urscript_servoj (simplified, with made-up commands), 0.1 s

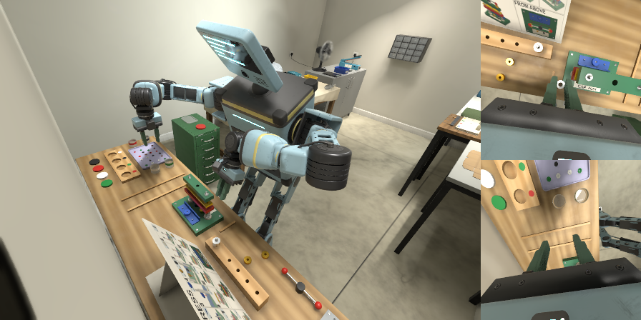R joints 108 68 -72 118 95 -104 -34, 414 -342 222, -1 -1 -100, -99 11 1, 46. L joints 131 33 -105 134 -103 78 -83, 396 101 182, 35 -3 -94, -11 -99 -1, 15. Torso joints 444. Base. Camera 804 539 761, -62 -54 -58, -68 73 5
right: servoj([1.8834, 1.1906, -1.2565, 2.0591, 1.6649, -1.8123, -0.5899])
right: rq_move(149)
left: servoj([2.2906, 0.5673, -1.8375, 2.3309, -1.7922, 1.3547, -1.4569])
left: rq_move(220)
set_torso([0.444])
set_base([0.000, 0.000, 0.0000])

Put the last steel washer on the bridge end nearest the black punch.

right: servoj([1.8781, 1.1908, -1.2596, 2.0582, 1.6620, -1.8084, -0.5916])
left: servoj([2.3087, 0.4384, -1.7744, 2.2472, -1.7131, 1.3871, -1.4239])
left: rq_move(232)
set_torso([0.445])
